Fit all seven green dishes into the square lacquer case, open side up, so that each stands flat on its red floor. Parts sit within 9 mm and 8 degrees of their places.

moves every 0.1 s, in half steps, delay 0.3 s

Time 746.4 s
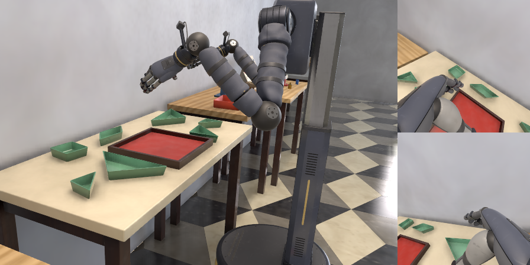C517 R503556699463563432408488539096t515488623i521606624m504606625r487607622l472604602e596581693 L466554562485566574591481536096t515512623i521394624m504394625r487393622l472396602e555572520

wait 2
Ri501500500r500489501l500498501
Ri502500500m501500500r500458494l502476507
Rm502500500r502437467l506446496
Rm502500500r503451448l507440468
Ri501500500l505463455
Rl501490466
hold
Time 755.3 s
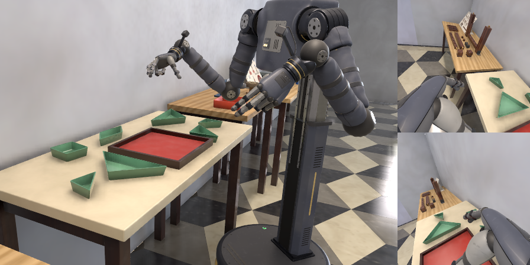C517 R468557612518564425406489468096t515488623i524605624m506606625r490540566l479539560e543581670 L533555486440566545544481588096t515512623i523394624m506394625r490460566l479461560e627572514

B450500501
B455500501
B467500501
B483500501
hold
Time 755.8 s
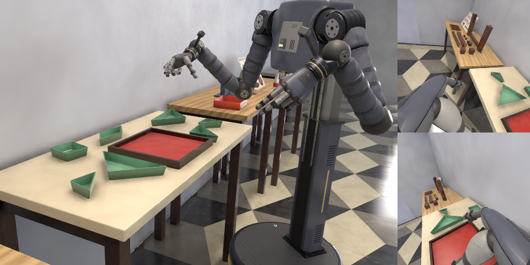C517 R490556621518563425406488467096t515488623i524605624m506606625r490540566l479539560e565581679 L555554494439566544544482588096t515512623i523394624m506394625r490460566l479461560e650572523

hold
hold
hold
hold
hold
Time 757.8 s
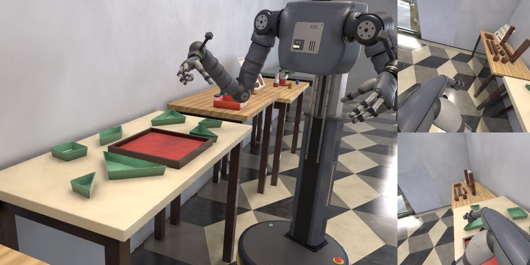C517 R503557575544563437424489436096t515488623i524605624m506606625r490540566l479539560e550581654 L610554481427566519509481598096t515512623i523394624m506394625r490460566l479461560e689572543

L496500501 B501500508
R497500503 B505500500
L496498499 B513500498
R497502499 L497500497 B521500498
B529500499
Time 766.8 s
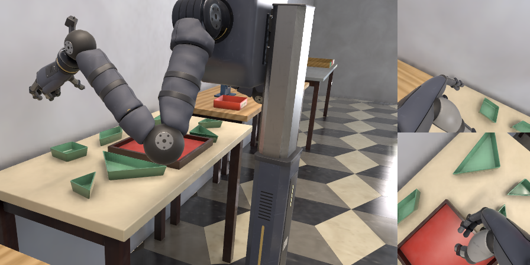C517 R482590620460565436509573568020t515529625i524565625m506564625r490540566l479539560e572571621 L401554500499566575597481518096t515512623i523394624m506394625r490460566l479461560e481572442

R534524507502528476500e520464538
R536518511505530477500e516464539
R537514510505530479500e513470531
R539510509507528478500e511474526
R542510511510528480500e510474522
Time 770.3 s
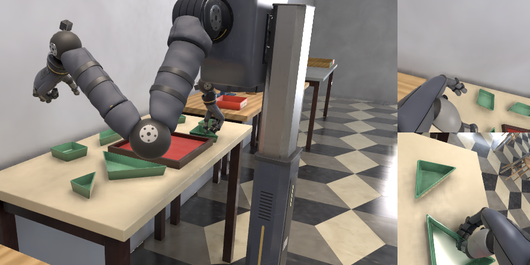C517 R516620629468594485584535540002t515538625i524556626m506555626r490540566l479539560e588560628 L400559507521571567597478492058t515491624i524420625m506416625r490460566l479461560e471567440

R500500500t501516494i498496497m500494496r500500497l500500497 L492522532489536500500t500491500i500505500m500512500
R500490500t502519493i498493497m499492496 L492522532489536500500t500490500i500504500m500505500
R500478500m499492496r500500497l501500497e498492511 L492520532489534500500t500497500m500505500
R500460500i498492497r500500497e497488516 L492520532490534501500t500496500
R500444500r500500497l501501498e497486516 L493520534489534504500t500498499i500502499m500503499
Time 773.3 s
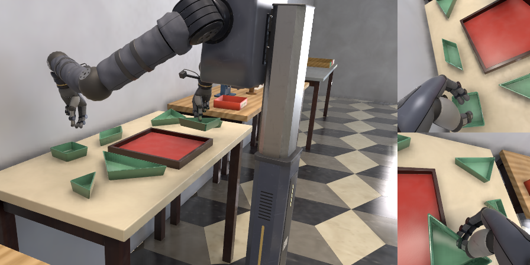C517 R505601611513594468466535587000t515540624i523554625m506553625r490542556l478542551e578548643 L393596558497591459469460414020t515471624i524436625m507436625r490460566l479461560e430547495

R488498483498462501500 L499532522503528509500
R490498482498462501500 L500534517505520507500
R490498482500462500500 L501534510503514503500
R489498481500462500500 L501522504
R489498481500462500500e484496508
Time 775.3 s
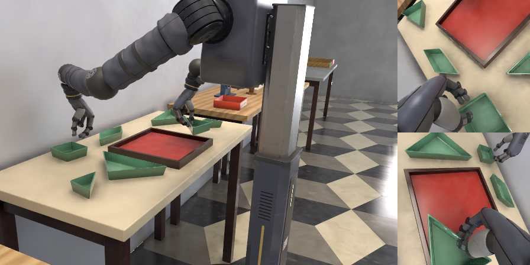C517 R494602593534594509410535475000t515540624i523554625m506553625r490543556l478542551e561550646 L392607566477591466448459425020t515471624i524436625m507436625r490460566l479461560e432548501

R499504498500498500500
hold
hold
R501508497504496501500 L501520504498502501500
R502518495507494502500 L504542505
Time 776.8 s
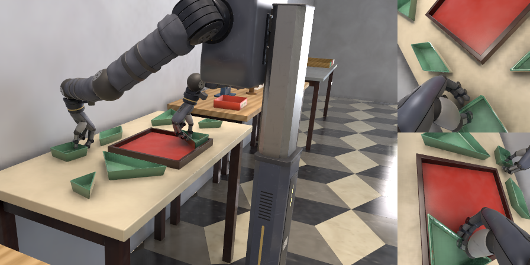C517 R493616592532594515412535467000t515540624i523554625m506553625r490543556l478542551e561554643 L392620566476591466447458426020t515471624i524436625m507436625r490460566l479461560e435550507

R500500500i499494498
hold
Rt500513496i499496499m500495498 Lt500496500i500503500m500504500
Rt500504498i500498499m500498499 Lt500495500i500504500m500505500
Rt500499500i500501500m500501500 Lt500495500i500504500m500505500
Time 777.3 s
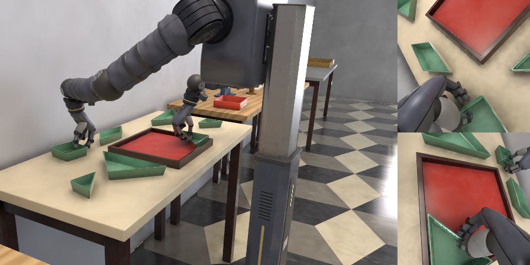C517 R494616592531594515412535467000t515539624i523554625m506553625r490543556l478542551e561555643 L392621566476591466447458426020t515471624i524436625m507436625r490460566l479461560e435550507

Rt500498500i500502500m500502500 Lt500496500i500505500m500505500
Rt500498500i500504500m500504500 Lt500496500i500504500m500505500
Rt500497500i500505500m500505500 Lt500496500i500505500m500505500
Rt500493500i500507500m500508500r500499504l500499504 Lt500496500i500505500m500505500
Ri500506500l500499503 Lt500501500i500505500m500503500
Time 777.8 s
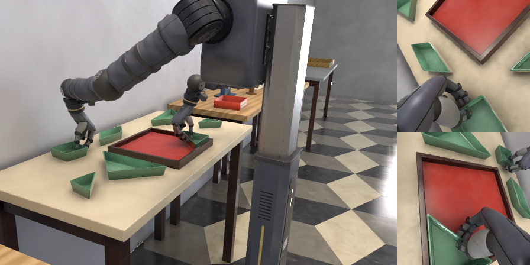C517 R494616592532594515412535467005t515536625i524557625m506556625r490543556l478542551e561555643 L392621566476591466447458426005t515464624i524443625m507444625r490460566l479461560e435550507

Rm500504500r500498506l501498506 Lt500497499i500501499
R500500500l501500503 Lt501489496i499503498m499504497r500500498l500500498
Rm500501500r500500502l500500503 Lt501482494i498505497m499506496r500500497l501500497
Rr500500502l500500502 Lt502482493i498507497m499508495r500500497
R500498500r500500502 L500496500m499508496r500500497l501499497
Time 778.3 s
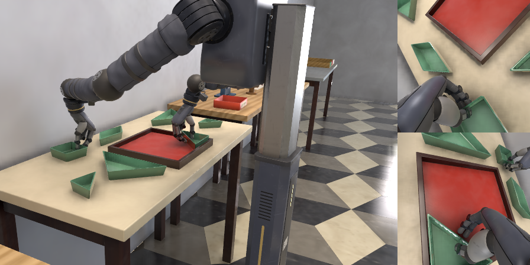C517 R494616592532594515412535467019t515530625i524564625m506564625r490540562l479540557e561555643 L392621566476591466447458426001t515463624i524446625m507446626r490460566l478461559e435550507

R500482500r500500502 L500490500t502484494r500500497
R501464502501498502500r500500502l501500501 L500478500r500500497l500500498
R501450508500494500500 L500460500r500500497l500500498
R498446518501488497500l500499501 L503444503
R492456537501478497500r500500501 L516434509500496500500r500499497l500499498
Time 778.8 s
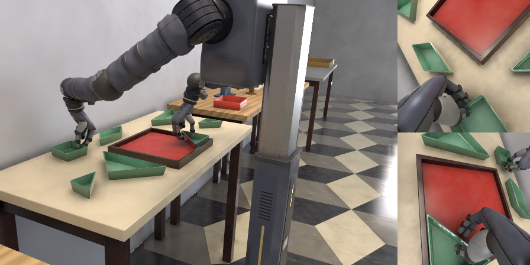C517 R493612592531594516412535466019t515530625i524564625m506564625r490541565l478540559e561553644 L392618566476591466447458426000t515461624i523446625m506446625r490460561l479460555e434550506

R487470553501468497500 L532432518500488500500
R488486563501464497500 L559448534500478500500
R488494563501462497500 L582468547498472501500t501484494r499499499l500499499
R486498564501462497500 L593484554498468501500
R486500564501462497500 L594492556500468500500
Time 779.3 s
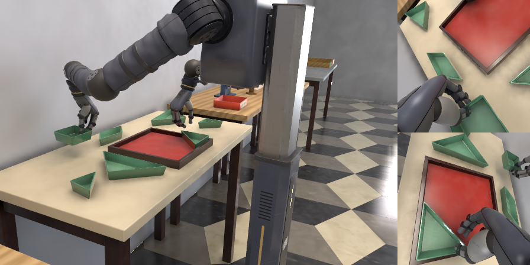C517 R491602603528593524423537447019t515530625i524564625m506564625r490540566l478539560e560544651 L399602571479591464454459421000t515461624i523446625m506446625r491459557l479459552e433550502

R486502564501462497500 L595500554500468500500r500498499l500500499
R488502563503462497500 L593500552500466500500
R488500563503462497500 L593500552500466500500
R488500563504462499500 L595498554498468501500
R488500563504460499500 L595498554498468501500e538512542
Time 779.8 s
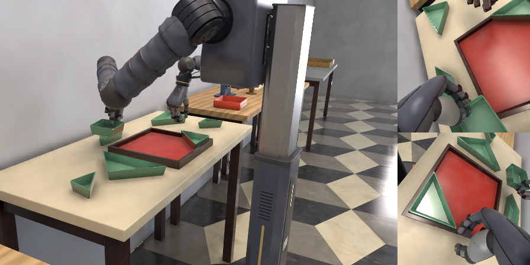C517 R487602622521592534448540424019t515530625i524564625m506564625r490540566l478539560e559537654 L426601585491591460481459411000t515461624i523446625m506447625r490457556l478458551e442558508

R488502563504460499500 L593498554500466500500e524498538
R486500562504462499500 L593500552500466500500e509484539
R488500562504462499500 L590500551500468500500e504476543
R488502563504462499500 L587504548500470500500e505472545
R489502565504462499500 L579508544500472500500e507470544
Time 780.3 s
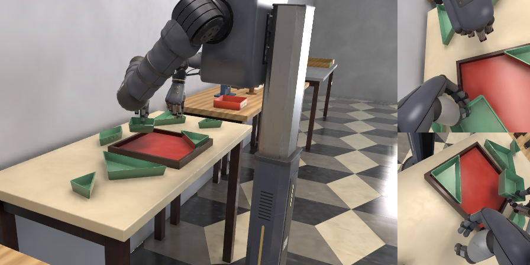C517 R483603640508590542479543412019t515530625i524564625m506564625r490540566l478539560e556534656 L453600600504591458509458410000t515461624i523446625m506446625r490457556l478458551e450559520

R489500565504462499500 L561516534500478500500e508476535
R488500563504462501500 L540518524500484500500e510484524
R488502563504462501500 L520512510e507492513
R488502563504462501500 Le501498502
R489508559504464501500
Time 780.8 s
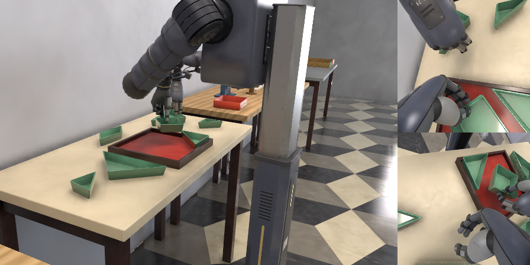C517 R479603660491589545516546412019t515530625i524564625m506564625r490540566l478539560e552532657 L472604611513591460530458414000t515461624i523446625m506447625r490457556l478458551e453552531

R489514553504468501500 L500498500
R493522541502476499500
R497526527502484499500
R498518513503492501500 L500498500
hold
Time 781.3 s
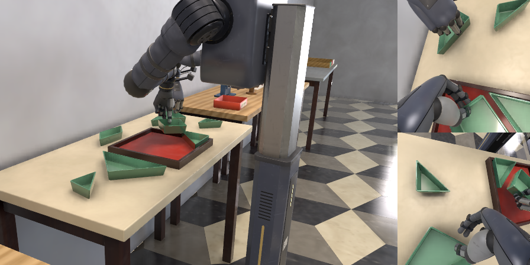C517 R476606673479588543539547421019t515530625i524564625m506564625r490540566l478539560e547533656 L473605611513591460530458414000t515461624i523446625m506447625r490457556l478458551e453552531

hold
R499498498500500500500
R499502498 L500500500
R499520498 L500510500501500497500e497498499
R501540496 L502522499501502497500e495496498
R501546496 L500528500e494492502
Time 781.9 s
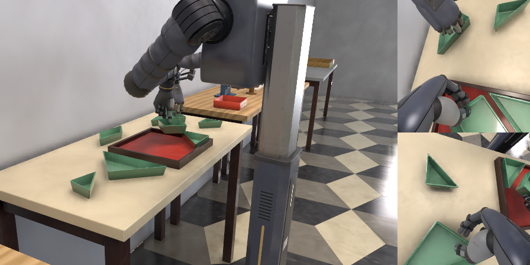C517 R476609675477588542541548423019t515530625i524564625m506564625r490540566l478539560e546533656 L473605611513591460530458414000t515461624i523446625m506447625r490457556l478458551e453552531

R499544498 L500528500e493490505
R500534500 L500528500e495492504
R502524499 L499526498e499496503
R502512499 L499524498e503502501
L500522500e506506500
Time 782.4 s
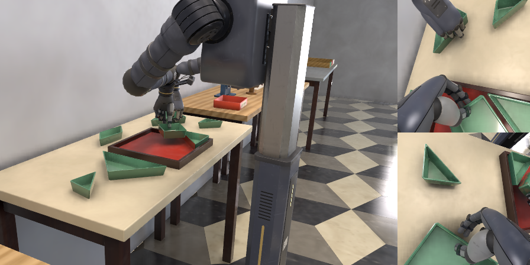C517 R476619675477588542541548423019t515530625i524564625m506564625r490540566l478539560e543538653 L473611611514591461529459414000t515461624i523446625m506447625r490457556l478458551e452550531

L502516499e506506500
L502510499t500484494e504502501
hold
hold
hold
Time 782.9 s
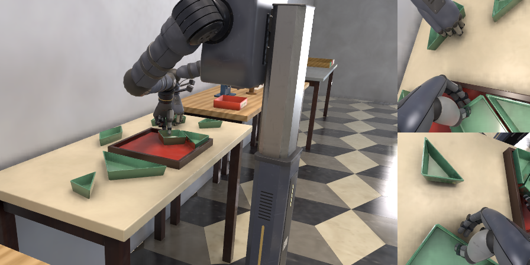C517 R476622675477588542541548423019t515530625i524564625m506564625r490540566l478539560e543539653 L473618611514591461529459414000t515461624i523446625m506447625r490457556l478458551e453551531

Rt500506500i500497500m500495500 L500502500t500492497i499503499m500504498
Lt500499500i500500501m500501500
Rt500506500i500496500m500495500 Lt500501500i500498500m500498500
Rt500505500i500496500m500495500 Lt500502500i500497500m500497500
Rt500505499i500496500m500495500 Lt500503500i500496500m500496500
Rt500500499i500496500m500495500 Lt500507499i500492500m500492500r500501502l500501501
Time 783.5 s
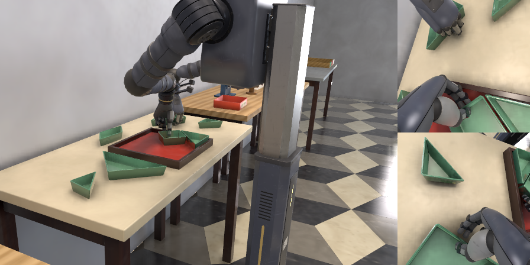C517 R476622675477588543541548423010t515535625i524561625m506559625r490540566l478539560e543539653 L473618611514591461529459414002t514464625i523446625m506446625r490457556l478458551e453551532

Ri500496500m500495500 Lt501506500m500492500r500504504l501502505
Rt500499500i500496500m500500499 Li501495500r500501505l500501504
Ri500496500m500501499 Lr500501503l501502504
Ri500499500m500498500 Lm501499500r500500502l501501504
Rt501509498i499497499m499494499r500500499l501500499 Lr500500502l501501504
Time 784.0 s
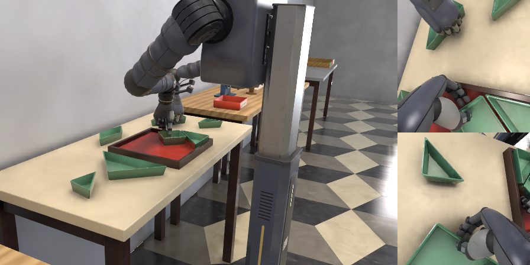C517 R476622675477588542541548423004t515535624i524554625m507554626r490540566l478539560e543539653 L473618611514591461529458414018t515470624i523437625m506436625r490459560l478460554e453551532

Rt501516494i498494497m499491496r500500497l501500497 Lr500500502
Rt502520492i498492496m499490495 Lr500500502
Rr500500497l501500497 Lr500500502
Rt502519493i498492497m499489495r500500497l501501497 L499490498r500500502
Rr500500497 L499476498r500500502
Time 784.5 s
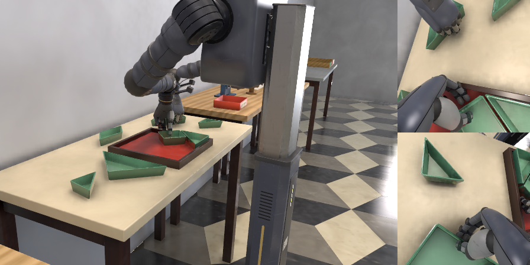C517 R476622675477588542541548423001t515537624i523553625m506553625r490540564l479539558e543539653 L473618611514591461529458414020t515471624i524437625m507436625r490459563l479461559e453551532

R500494500r500500497l500500498 L497458497e478480499
R500486500r500500497l500500498 L495442493500498500500e464464500
R500470500 L488444477500488500500e456472484
R499454498 L474456450497476499500e452486460
R499436490r499501498l500501499 L465472432497468499500e449492444
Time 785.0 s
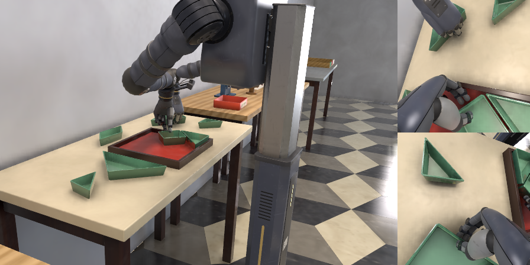C517 R476621675477588542542548423001t515537624i523552625m506552626r490540560l479539554e543538653 L472611611514591461529459414020t515471624i524437625m507436625r490459566l479461559e448547531

R494426477 L462484427497466499500e454498436
R488434453502502499500 L463494424497464499500
R482456424502504499500t501520493r500501499l500501499e498486505 L463500426497464499500
R477476404503504501500 L462502428497464499500
R477488398500504500500 L462500427497464499500
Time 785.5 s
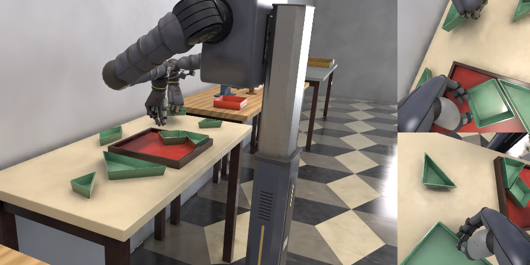C517 R475605669478588542541548422001t515537624i523553625m506552625r490541557l478541552e546533656 L464602594525591466553458427020t515471624i524437625m507436625r490459566l479461559e436546516

R476494396500504500500r500502499 L463500424497466499500
R476498396501504502500 L462502427499466498500
R477498398501506502500 L463502426499464498500e486498424
R477498398502506499500 L463500426497464499500
R477498398502504499500t500519492 L463502426497464497500
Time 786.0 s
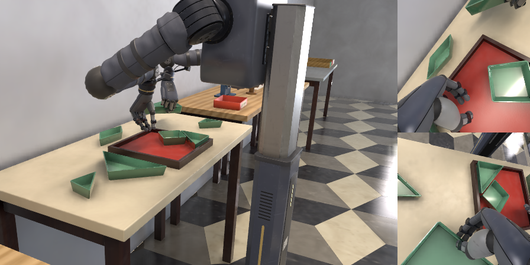C517 R468602642479588543538548421001t515537624i523553625m506552626r490543556l478541551e540535654 L453602574537590476574456449020t515471624i524437625m507436625r490459566l479461559e430549495

R476498396500504500500 L463502426499464496500
R474498397501504502500 L463500426499466498500
R477498398503504501500 L463500426497466499500
R477498398503504501500 L463500426497464499500
R477500398501504502500 L463500426499464498500e506478426
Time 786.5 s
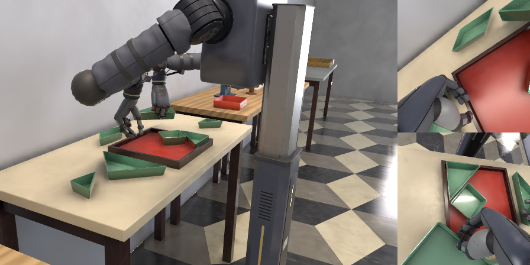C517 R461602614481588544534548419001t515537624i523553625m506552626r490543556l478541551e527542647 L443603554545589489586454478020t515471624i524437625m507436625r490459566l479461559e429547473

R478502402500504500500 L465502425499466498500
R478504408500504500500 L465504425499466498500
R482510424 L467508429500466500500
R488518443501502502500 L468510433500468500500
R494516466 L475516447499474498500
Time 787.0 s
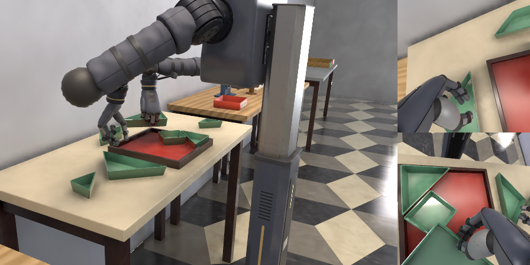C517 R455602589483588545531548418001t515537624i523553625m506552626r490543556l478541551e512549633 L434603536547588503588452505020t515471624i524437625m507436625r490459566l479461559e432542452

L483526464499482498500
L491524480500490500500
R500498500502500499500
L499502498
hold
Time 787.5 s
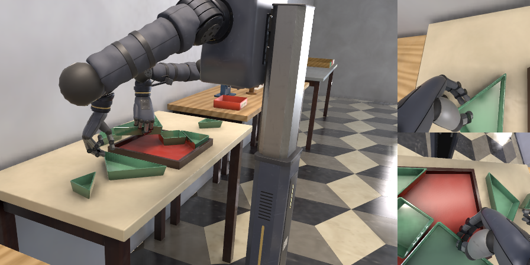C517 R453606578483587545530548418001t515537624i523553625m506552626r490543556l478541551e508551628 L427608521546587515583451526020t515471624i524437625m507436625r490459566l479461559e436539441

hold
R503508501501492502500 L500520500
R505520502501484502500 L500540500
R505528502502488499500 L502546499
R502526499t499519493i499493497m500489494 L500542500
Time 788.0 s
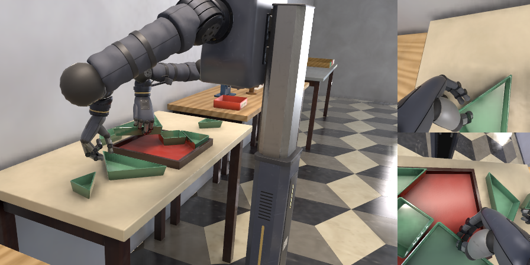C517 R453606578483587546530548418001t515537624i523553625m506552626r490543556l478541551e508552627 L426609521546588515583452527020t515471624i524437625m507436625r490459566l479461559e436540442

R501526497 L500534500e500508506
R502524499 L502522499
R502522499 L500510500
R500520500
R500516500
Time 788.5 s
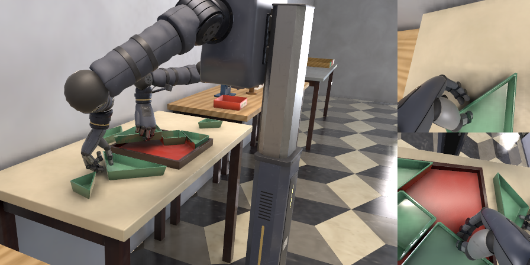C517 R453614578481587544536548420001t515537624i523552625m508552626r490543556l478541551e509554626 L427620521546587515583451527020t515471624i524437625m507436625r490459566l479461559e437543443

R500510500
hold
hold
hold
R502500499500500500500t500510497i500497499m498494497 Lt500495500i500504500m500504500
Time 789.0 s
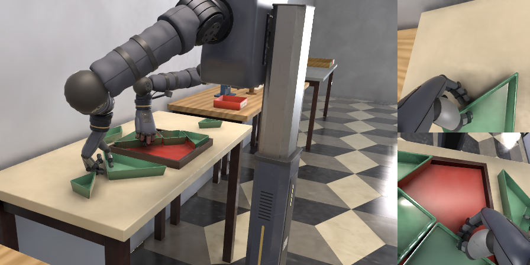C517 R453618578480587544536549420001t515537624i523552625m508552626r490543556l478541551e509555625 L427621521546588515583452527020t515471624i524437625m507436625r490459566l479461559e437543443

Rt501500500i500499500m500499500
Rt500499500i500501500m500502500 Lt500495500i500504500m500504500
Rt500498500i500503500m501503500 Lt500495500i500504500m500504500
Rt499497500i500504500m501504500 Lt500496500i500504500m500504500
R500500500t500493500i500508500m500511500r500499502l500499501 Lt500495500i500504500m500505500
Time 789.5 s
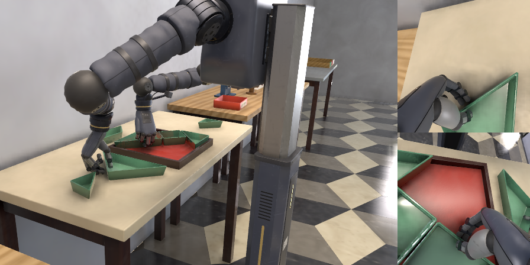C517 R454618578480588544536548420003t515535625i523553625m508553626r490543556l478541551e510555625 L427621521546588515583452527011t515466624i524440625m507439625r490459566l479461559e437543443

Rt500495500i500508500r500496503l500499504 Lt500501499i500504500m500505500
Rm498506499r500499505l500499503 Li500504500m500505500
Rr500499503l501499505 Lt500495499i499501500m500501500
Rm499500500r500501505l501499504 Lt501486497i498503499m499502498r500500498l500499499
Rl501499504 Lt502479493i498505497m499505496r500500497l501500497
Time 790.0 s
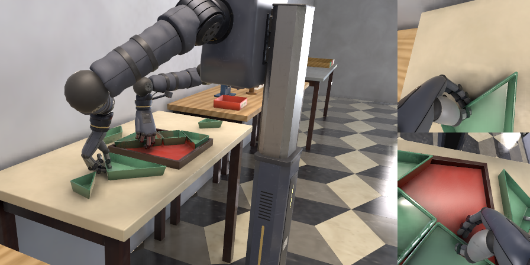C517 R453618578480587544536549420019t515529625i523562625m508564626r490540558l478540554e510555625 L427621521546588515583452527004t515464624i524445625m507445625r490459566l479461559e437543443

Rl500500502 Lt502478491i498508496m499508495l501500497
R500490500r500500502l500500501 L500496500t502480492i498510496m499509495r500500497l501500497
R500474500t500501500l500500501 L500488500t502481493r500500497
R501456504r500499501 L500470500r500500497l500500498
R507442508r500499501e495474523 L501452502r500500497l500500498
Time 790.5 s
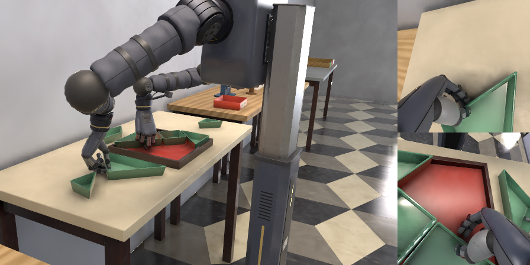C517 R454618578480587544536549420020t515529625i524564625m506564625r490541564l479539559e510555625 L427621521546588515584452527000t515460624i523445625m506445625r490459563l479461556e437543443

R522442526497500499500 L503438503501502497500
R543454555495502498500 L504428505501508497500r500499497l500499498
R557470578493502498500 L508436512499518498500
R564484586492502496500 L515456520499528498500
R566494585492504496500 L521476522501536497500r499499499l500499499
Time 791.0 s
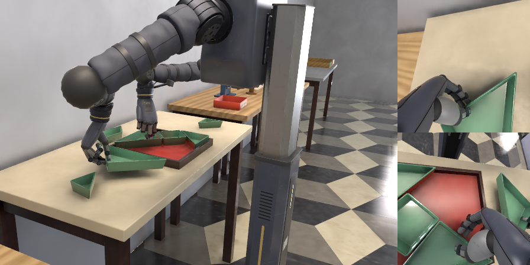C517 R457605582481588543536547420019t515530625i524564625m506564625r490540566l478539560e513549634 L427610521546588514584452525001t515461624i523445625m506445625r490460559l479461553e436539441

R563498584494504496500 L521490522501538497500
R563500584494504496500 L521496522499536498500
R563500584492502496500 L518496521500536500500
R566500585492502496500 L521498522501538497500
R566500585492504496500 L521500522501538497500e488498521
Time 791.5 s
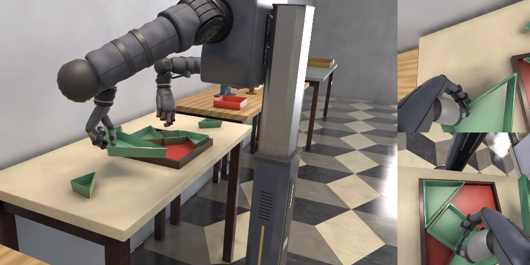C517 R476602608485592537535540415019t515530625i524564625m506564625r490540566l478539560e538543650 L432602526548587498587451497001t515461624i523445625m506445625r490458556l478459551e433538446

R564500586493504498500 L521498522501536497500
R564500586493502498500 L521498522499536498500
R565500583494502496500 L520498521499536498500
R563500584494504496500 L520498521499538498500
R564500586492504496500 L522498522500538500500
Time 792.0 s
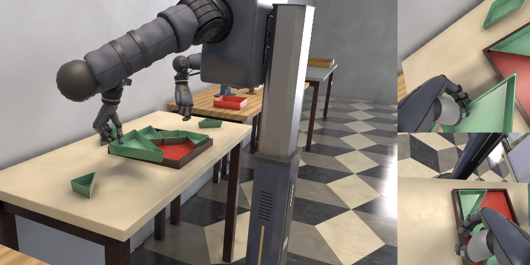C517 R494602631488595530533533412019t515530625i524564625m506564625r490540566l478539560e562531657 L437602532545587481580451466001t515461624i523445625m506445625r490458556l478459551e430539451

R566502585493502498500 L522498522502536499500
R563506582493502498500 L521498522499536498500
R558510575492502496500 L522498520499536498500t501482493r500499499l500499499
R545518563495502498500 L522498520499536498500
R532526544497502499500 L521498522499538498500
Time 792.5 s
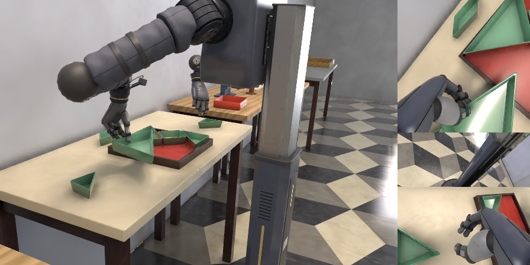C517 R511602652491596525532526409019t515530625i524564625m506564625r490540566l478539560e577521657 L442601537537587468566452442001t515461624i523445625m506445625r490458556l478459551e429541458

R519522523 L520498521499538498500
R507510508 L522498520500536500500
R503502501 L524498519500536500500e490496533
L524498519499536498500
L522498520499536498500
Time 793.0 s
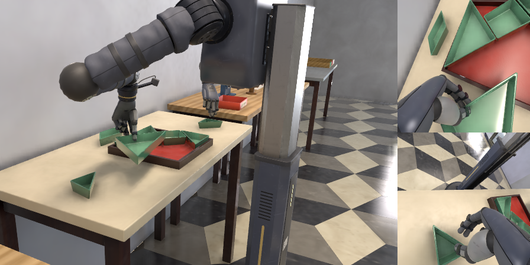C517 R520607665492598521531522407019t515530625i524564625m506564625r490540566l478539560e579520656 L448601542523587457541451423001t514461624i523445625m506445625r490457556l478458550e427542466

L522498520498538501500
L522498520498538501500
L524498519499536498500
L524498519499536498500
L524498519498536501500
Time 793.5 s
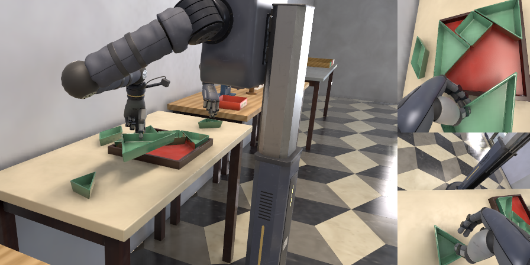C517 R520607665492597521531522408019t515530625i524564625m506564625r490540566l478539560e579520656 L454601548506587451511451413001t514461624i523445625m506445625r490457556l478458550e425542475

L522498520498536501500
L521498518500538500500
L523498517500538500500
L523498517500536500500
L523498517498536501500
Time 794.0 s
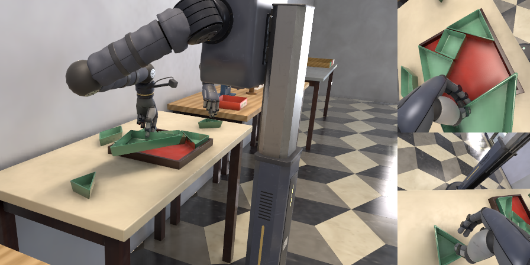C517 R520607665492597521531523408019t515530625i524564625m506564625r490540566l478539560e579520656 L459602553489587452480451415001t514461624i523445625m506445625r490457556l478458550e425542484

L523498517498536501500
L524498519500536500500e500490536
L521498518500538500500
L520498516498538501500
L522498515498536501500
